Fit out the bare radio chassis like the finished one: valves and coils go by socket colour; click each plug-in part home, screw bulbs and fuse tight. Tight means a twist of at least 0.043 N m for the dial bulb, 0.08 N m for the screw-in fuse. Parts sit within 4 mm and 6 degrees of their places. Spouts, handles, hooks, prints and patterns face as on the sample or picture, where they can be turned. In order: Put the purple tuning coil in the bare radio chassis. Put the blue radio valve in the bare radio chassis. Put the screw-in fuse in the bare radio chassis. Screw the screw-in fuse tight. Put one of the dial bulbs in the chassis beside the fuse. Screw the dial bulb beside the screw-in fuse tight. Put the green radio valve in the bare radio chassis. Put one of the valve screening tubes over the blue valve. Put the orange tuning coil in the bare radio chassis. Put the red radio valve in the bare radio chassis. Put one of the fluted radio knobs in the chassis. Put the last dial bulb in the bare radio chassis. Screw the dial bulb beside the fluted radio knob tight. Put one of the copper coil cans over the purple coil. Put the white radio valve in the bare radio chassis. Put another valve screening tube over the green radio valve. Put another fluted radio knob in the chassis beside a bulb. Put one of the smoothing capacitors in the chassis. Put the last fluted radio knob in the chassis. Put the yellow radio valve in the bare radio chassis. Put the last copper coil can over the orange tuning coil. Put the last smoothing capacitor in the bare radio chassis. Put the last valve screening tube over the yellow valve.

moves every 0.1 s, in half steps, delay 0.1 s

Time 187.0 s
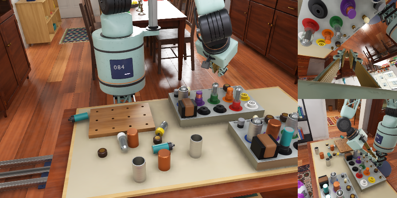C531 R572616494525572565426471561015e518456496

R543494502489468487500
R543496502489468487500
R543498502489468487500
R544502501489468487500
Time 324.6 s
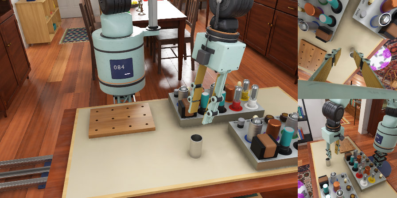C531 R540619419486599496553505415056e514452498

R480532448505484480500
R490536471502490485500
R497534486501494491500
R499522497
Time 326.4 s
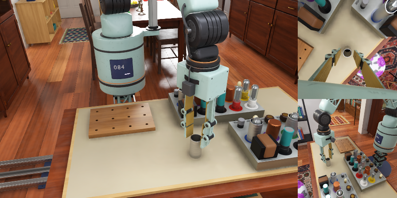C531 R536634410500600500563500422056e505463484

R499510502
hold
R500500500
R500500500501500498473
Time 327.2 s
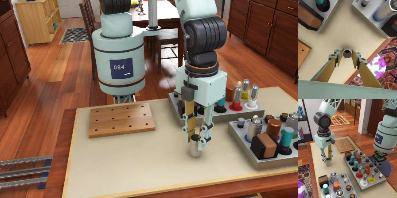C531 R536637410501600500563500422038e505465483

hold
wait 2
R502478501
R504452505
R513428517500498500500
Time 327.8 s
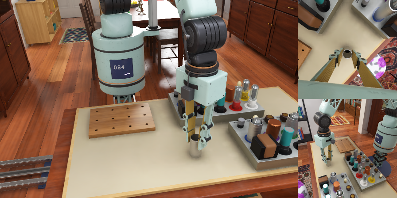C531 R536635410501600500563500422038e505464484

R525420529502496501500
R540424547502494501500
R551436559502494501500
R560452568502496501500
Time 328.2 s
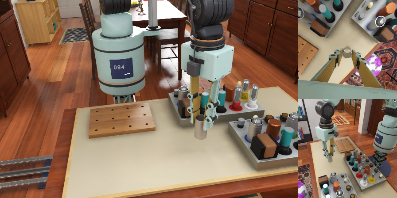C531 R541619416501600499565499424038e505452494

R565460574503496502500
R566468577504494500500
R566470577
R566472577504496498500
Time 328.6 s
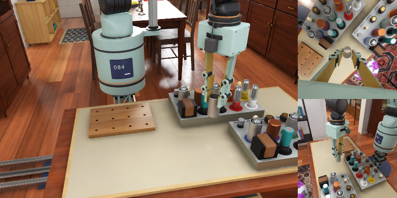C531 R555609432500600499567500426038e512444507

R568472578503494499500
R568472578503494499500
R568472578
R566472577504496498500
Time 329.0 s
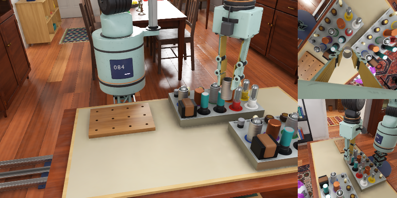C531 R569603449500600499570499429038e518438519

R568472578504494498500
R567472579
R568474578503496499500
R566482577503494499500
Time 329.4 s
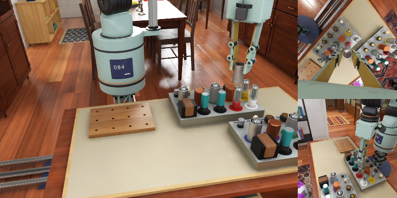C531 R584597466500600499572499431038e523433531

R562494572
R547522554504496498500
R530542532
R513546513504498498500
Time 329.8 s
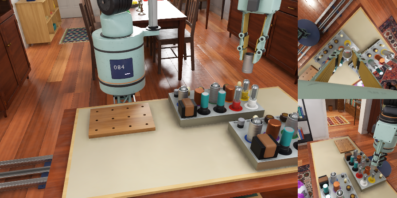C531 R596596481499600499575500433038e530432539

R502532504
R498516499
hold
hold
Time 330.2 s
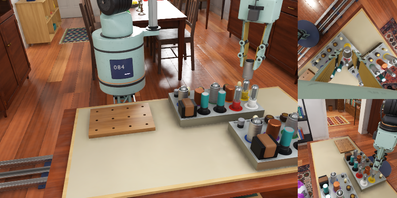C531 R598603483500600501575500434038e533436537

R500500500
hold
hold
R500516500
R500534500
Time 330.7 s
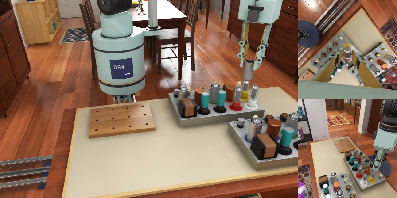C531 R598603483501600501575500434038e533436537

R500554500
R500560500
R501560498
R501554498
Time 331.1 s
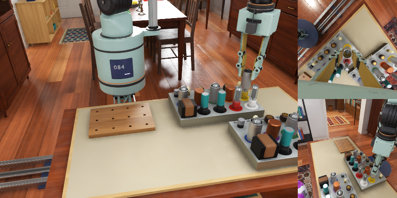C531 R598616483500600501575501434038e538441533

R499544502
R500534500
R499526502
R500522500
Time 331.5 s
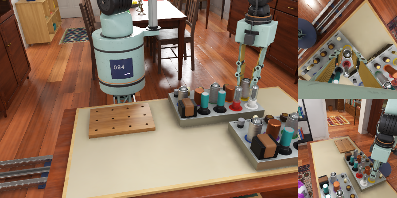C531 R598625483500600501575500434038e542446529

R500512500
hold
hold
R500502500500500500513
hold
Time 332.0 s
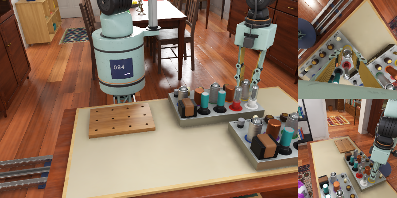C531 R598627483500600501575500434038e544448528

hold
hold
hold
hold
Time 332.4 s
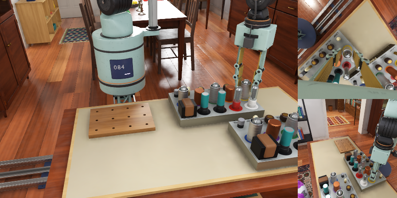C531 R598627483500600501575500434051e544448528

R500486500
R500464500
R500436500
R500414500
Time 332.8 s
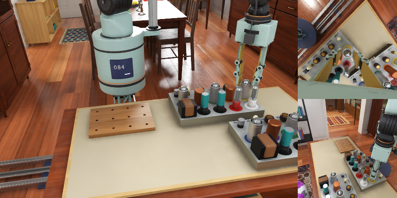C531 R598622483501600500575500434051e542446530

R500408500
R498416499
R500436500
R500456500
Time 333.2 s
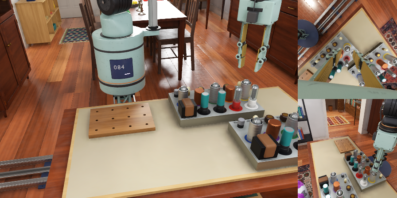C531 R598603483501600500575499434051e534436537

R500476500
R501492498
hold
hold
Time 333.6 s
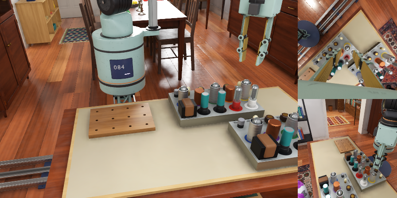C531 R598598483501600501575500434051e531433539

R500500500
hold
hold
hold
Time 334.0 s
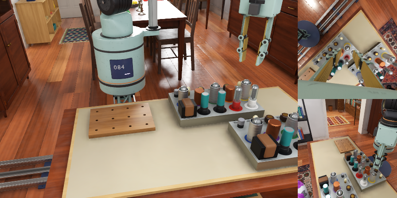C531 R598598483500600501575500434051e531433539

hold
hold
hold
hold
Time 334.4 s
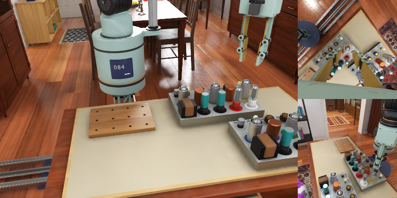C531 R598598483500600501575500434051e531433539

done
